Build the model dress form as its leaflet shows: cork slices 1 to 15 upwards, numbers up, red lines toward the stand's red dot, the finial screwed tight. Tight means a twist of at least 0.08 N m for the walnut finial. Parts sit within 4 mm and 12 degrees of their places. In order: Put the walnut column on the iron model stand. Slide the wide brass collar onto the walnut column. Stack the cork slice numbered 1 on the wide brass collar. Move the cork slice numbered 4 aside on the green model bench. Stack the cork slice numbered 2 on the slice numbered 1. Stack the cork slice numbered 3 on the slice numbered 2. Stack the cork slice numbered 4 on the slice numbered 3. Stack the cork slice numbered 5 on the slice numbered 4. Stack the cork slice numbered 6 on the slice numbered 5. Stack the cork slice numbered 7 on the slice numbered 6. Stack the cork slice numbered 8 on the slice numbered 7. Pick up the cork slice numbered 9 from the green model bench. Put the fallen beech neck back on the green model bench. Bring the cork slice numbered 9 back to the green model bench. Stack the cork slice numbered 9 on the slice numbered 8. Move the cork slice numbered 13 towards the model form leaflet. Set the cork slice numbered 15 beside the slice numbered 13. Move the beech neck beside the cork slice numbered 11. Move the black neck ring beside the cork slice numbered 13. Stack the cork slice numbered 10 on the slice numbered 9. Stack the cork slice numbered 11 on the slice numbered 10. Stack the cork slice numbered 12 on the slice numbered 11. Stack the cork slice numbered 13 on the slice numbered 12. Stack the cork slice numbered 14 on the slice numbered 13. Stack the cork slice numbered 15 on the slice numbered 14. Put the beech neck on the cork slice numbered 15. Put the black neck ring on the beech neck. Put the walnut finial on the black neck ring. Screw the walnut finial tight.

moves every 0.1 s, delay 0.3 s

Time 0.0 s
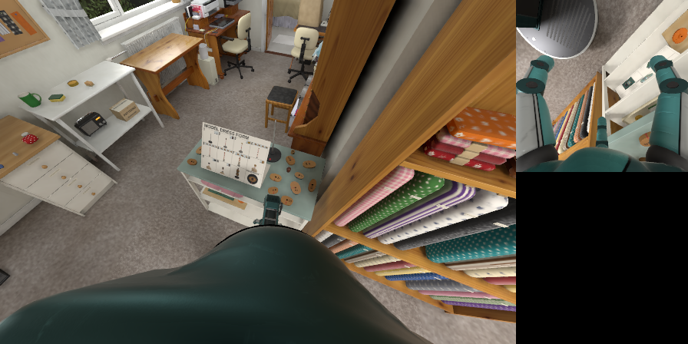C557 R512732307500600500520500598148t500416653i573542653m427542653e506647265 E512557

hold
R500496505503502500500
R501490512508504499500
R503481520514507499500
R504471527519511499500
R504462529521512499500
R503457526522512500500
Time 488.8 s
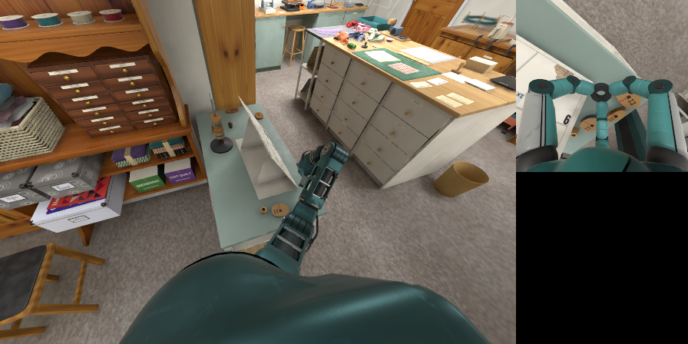C552 R553659359501600499545499410025t500478636i518510636m483510636e527627294 E476552

Ri494494496m506494496
Ri494494495m506494495
Ri494494495m506494495
R500504500i494494496m506494495
R500512500i494494496m506494496
R500519500i494494496m506494496
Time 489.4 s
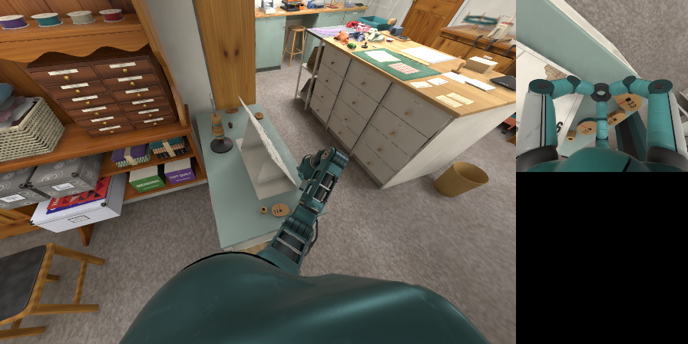C552 R554662358501600499544498410025t500478636i518510636m483510636e527628292 E476552

R499520500i494494496m506494496
R499516500i494494496m506494496
R500512500i494494495m506494495
R500509500i495494495m506494495
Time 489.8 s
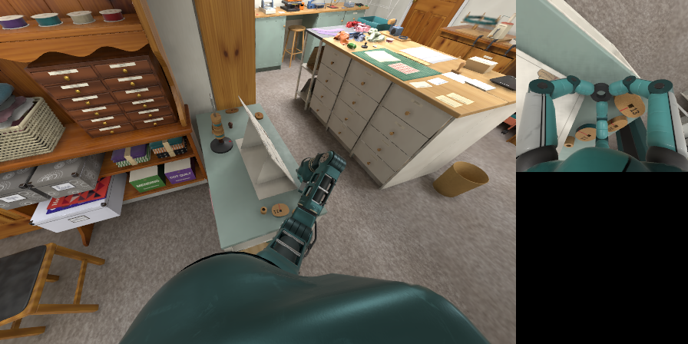C552 R554667358501600498544498410025t500478636i518510636m483510636e527629291 E476552

R500507499i495494496m506494495
R500504500i495494496m506494496
R500501500i495494496m506494496
Rt500503499i495494496m506494496
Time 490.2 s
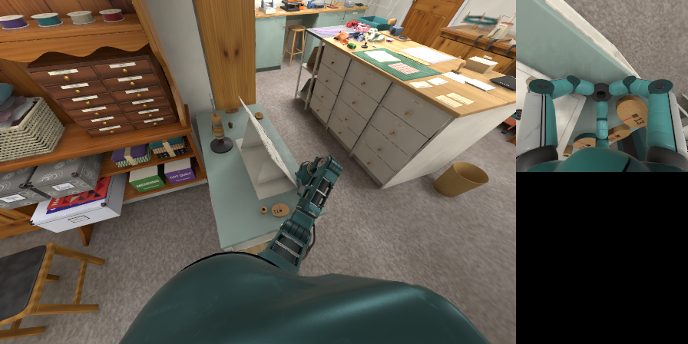C552 R554672358501600498544498410025t500478636i518510636m483510636e526631290 E476552

Rt500504498i495494496m506494495
Ri495494496m506494495
Ri495494496m506494495
Ri495494496m505494495
Rt500502499i497497498m503497498
Rt500500501i499500500m501500500
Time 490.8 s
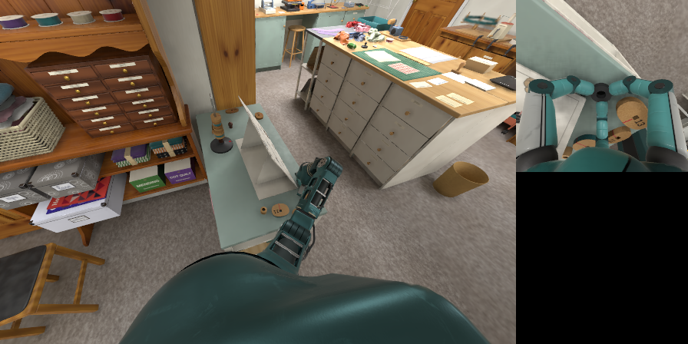C552 R554673358501600499544498410025t500478635i518510636m483510636e526631289 E476552

Rt500499500i501500500m499500500
Rt500498500i501501500m499501500
Rt500497500i502501500m498501500
Rt500497500i503501500m498501500
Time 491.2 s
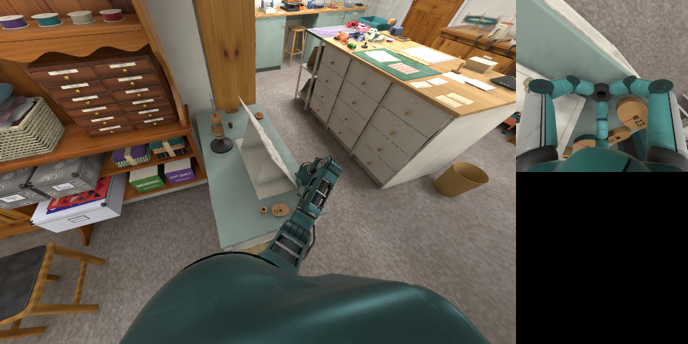C552 R554673358501600499544499410026t500478636i518511636m482510636e526631289 E476552

Rt500494501i506504500m493504500
Rt500493501
Rt500494501m496502500
Rt500496501
Rt500497501
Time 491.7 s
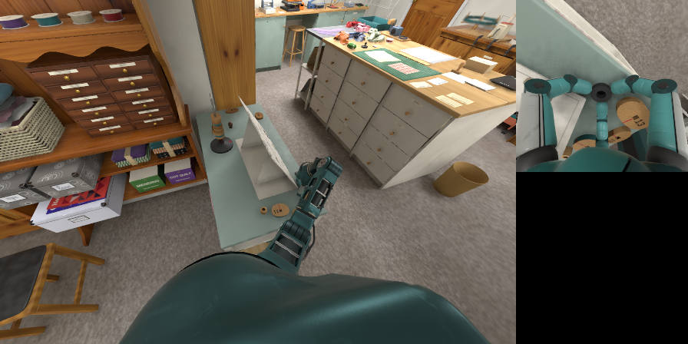C552 R554673358501600499544498410034t500474635i522512636m479512636e526631289 E476552

hold
Rt500499502
Rm500500501
Rt500500502
hold
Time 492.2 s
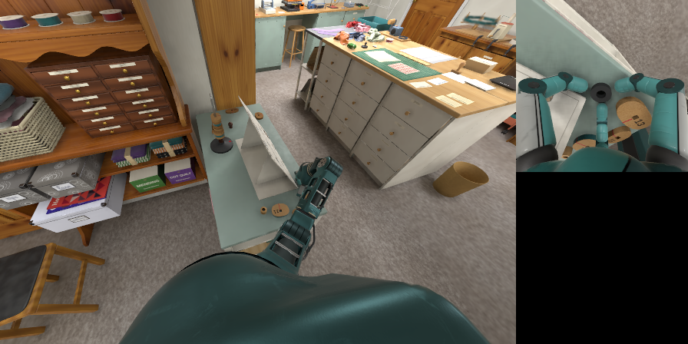C552 R554673358501600499544499410043t500469636i525515636m475514636e526631289 E476552

Rt500500501
Rt500500501
hold
Rt500501501
hold
Rt500501500
hold
R500499499t500499500i501501500m499501499
R500495499t500498500
R500488500t500499500m499501500
R500480501
R501476497499500494500
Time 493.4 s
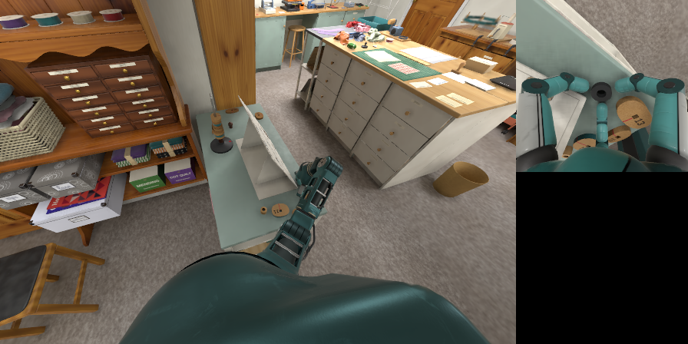C552 R553672358501600499544499410043t500470637i526515636m474515636e526631289 E476552

R503474492499500485500
R505476484500500477500
R506481477503500473500
R505486469505501471500
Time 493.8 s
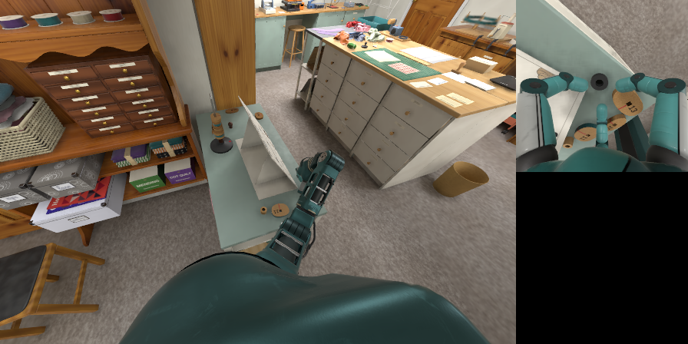C552 R554664357507600498544495410045t500469637i526515636m474515637e525630291 E476552

R503487463507501471500
R499486460506499471500
R494485458504499470500
R489482460501499470500
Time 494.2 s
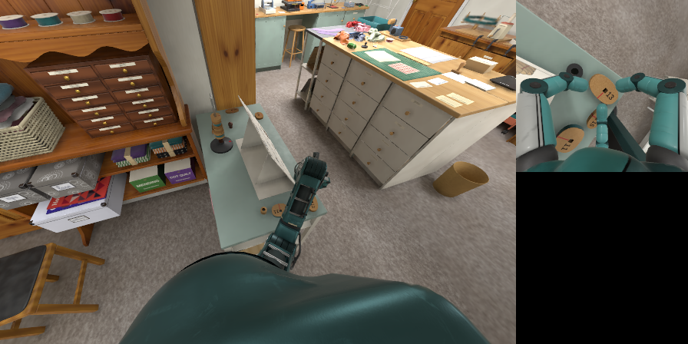C552 R557656346545589504539484409045t500469637i526515636m474515637e516638283 E476552

R486477463499499470500
R485471466497499469500
R484467469496500469500
R485467474496500473500
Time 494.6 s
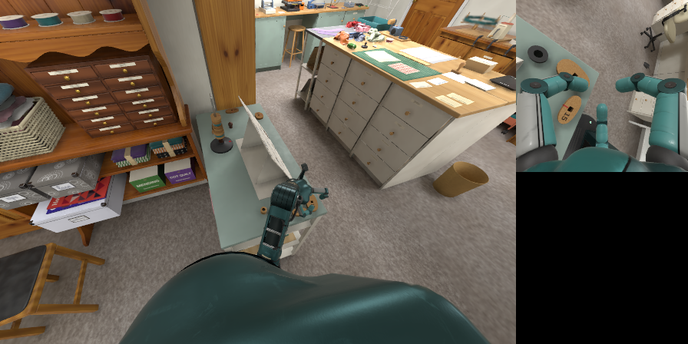C552 R555647329578562509532474409045t500469637i526515636m474515637e502649262 E476552

R488472480497500479500
R492482488499501487500
R496492496499501494500
hold
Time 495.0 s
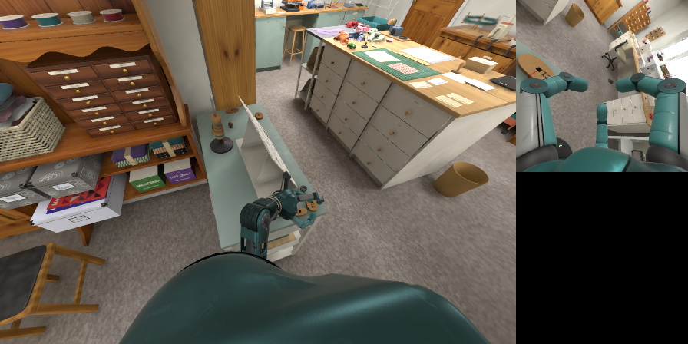C552 R549633317596526508519459411045t500469637i526515636m474515637e495651245 E476552

hold
hold
hold
B499500499
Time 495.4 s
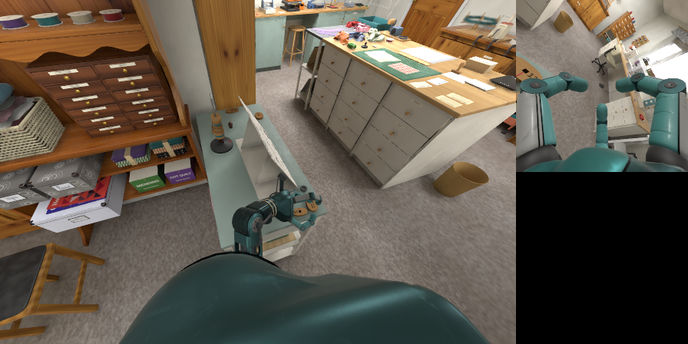C552 R548629315598518507514457411045t500469637i526515636m474515637e495651242 E476552

B493500493
B482500482
B468501468
R503499496 B456502456
B447502448
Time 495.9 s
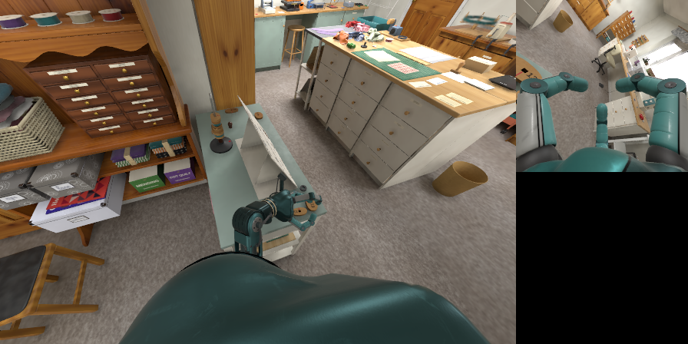C552 R548629314598518507514456411045t500469637i526515636m474515637e496651241 E476552

B441503443
B437504438
B437504437
B440503442
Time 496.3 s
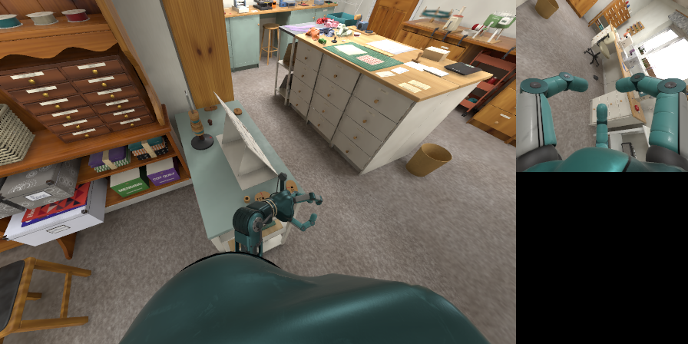C552 R548629315598518507514457411045t500469637i526515636m474515637e495651242 E476552

R500500499 B446503449
B454502456
B466501467
R498500502 B479501480
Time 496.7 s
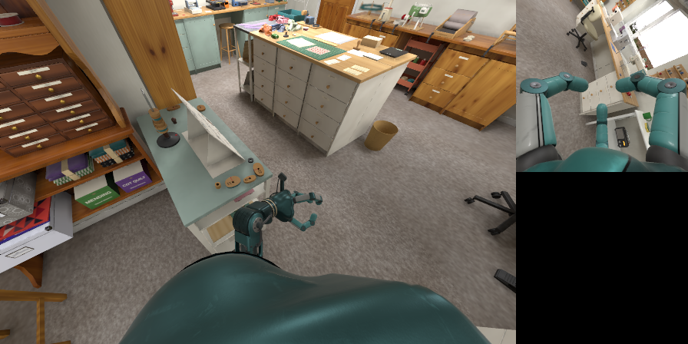C552 R548629315598518507514457411045t500469637i526515636m474515637e495651242 E476552

R497500503500500500500 B492500490
B499500489
B501500476
B500500458
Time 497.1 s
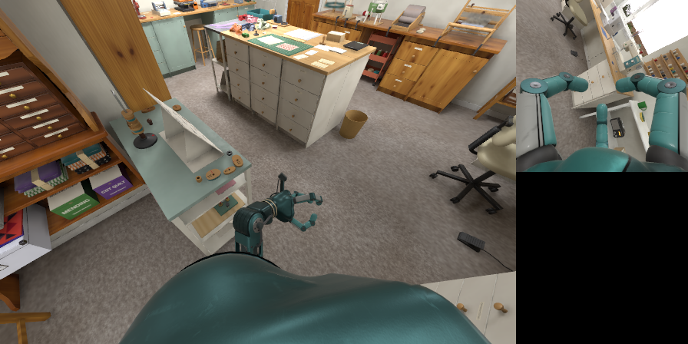C552 R548629315598518507515457411045t500469637i526515636m474515637e495651243 E476552

R502500499 B500500444
B500500434
R501500500 B500500430
B500500431
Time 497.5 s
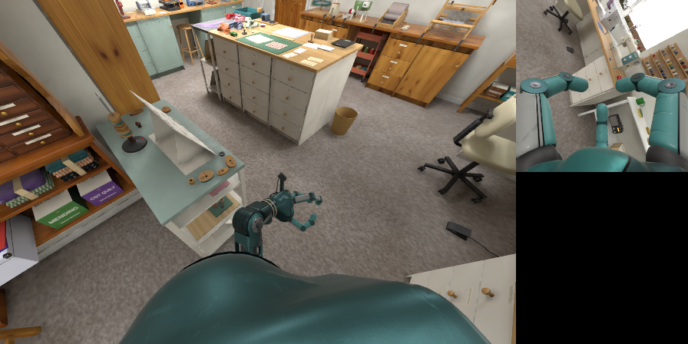C552 R548629314598518507514457411045t500469637i526515636m474515637e496651242 E476552

B500500437
R500500499 B500500447
B500500460
R499500500 B500500477
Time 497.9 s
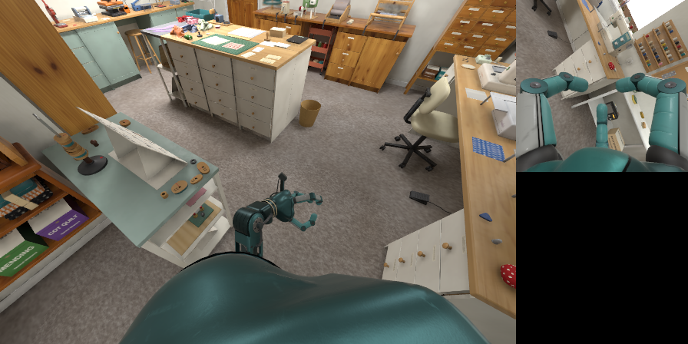C552 R548629314598518507515457411045t500469637i526515636m474515637e495651242 E476552

B501500491
B507500493
R499500501 B515500486
B525500475
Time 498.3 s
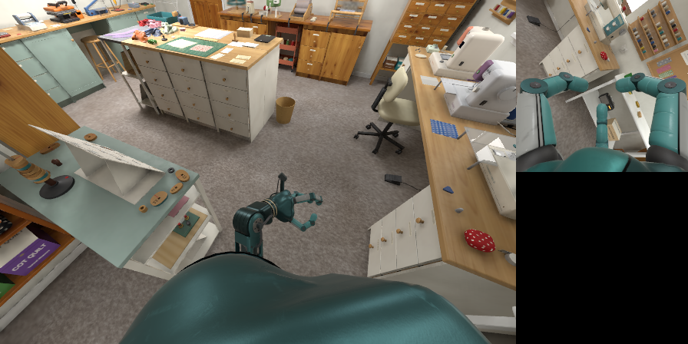C552 R548629314598518507515457411045t500469637i526515636m474515637e495651242 E476552

R499501503 B533499465
R500501502 B541499455
B548498449
R501500500 B555498443
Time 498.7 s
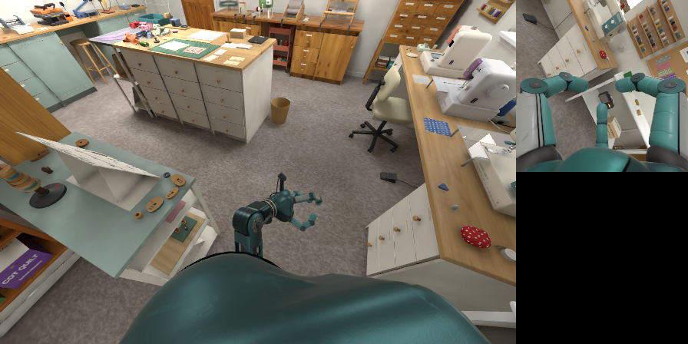C552 R548629315598518507515457411045t500469637i526515636m474515637e495651245 E476552

B561497437
B565496432
B568496428
B570495427
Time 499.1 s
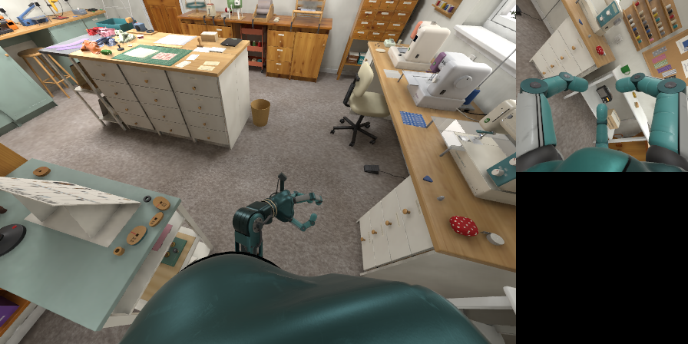C552 R548629315598518507515457411045t500469637i526515636m474515637e495651243 E476552

B571495426
B570495427
B569495430
B566495432
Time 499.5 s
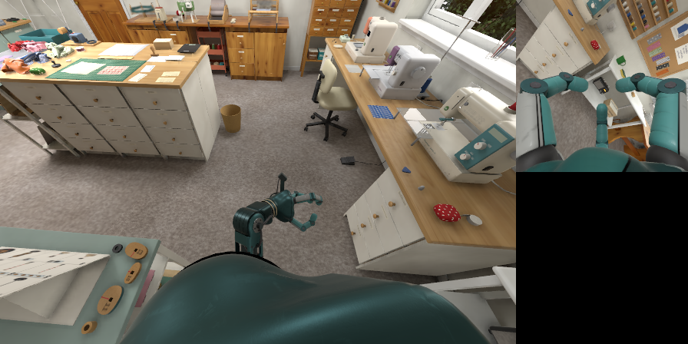C552 R548629314598518507515457411045t500469637i526515636m474515637e496651242 E476552

B562496437
B557496443
B551497449
B543498457
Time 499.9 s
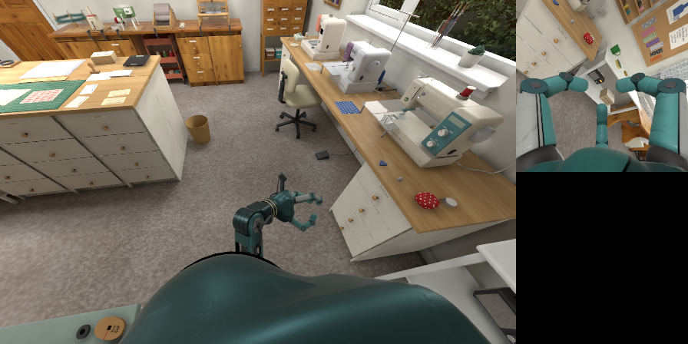C552 R548629314598518507514457411045t500469637i526515636m474515637e496651242 E476552

B536498465
B527498472
B519499482
R500500499 B509499493
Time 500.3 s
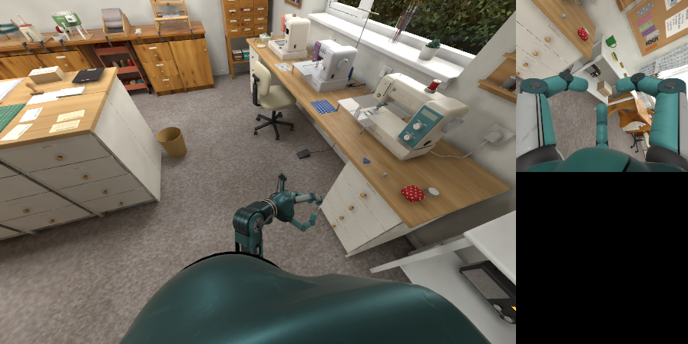C552 R548629314598518507514457411045t500469637i526515636m474515637e496651241 E476552

B504499499
B504499503
R500499499 B508499508
B513499515
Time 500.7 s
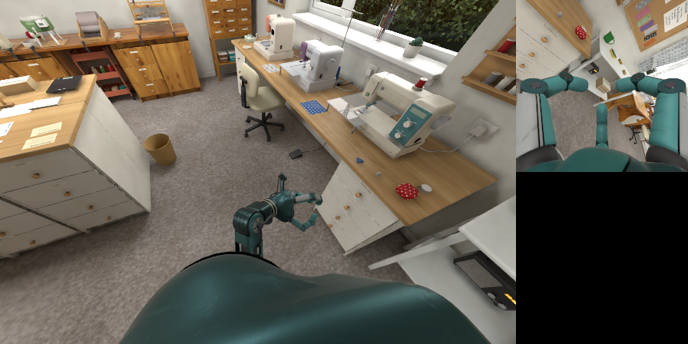C552 R548629314598518507514457411045t500469637i526515636m474515637e496651241 E476552

B518500521
B522500527
R499500501 B526500532
B530500537
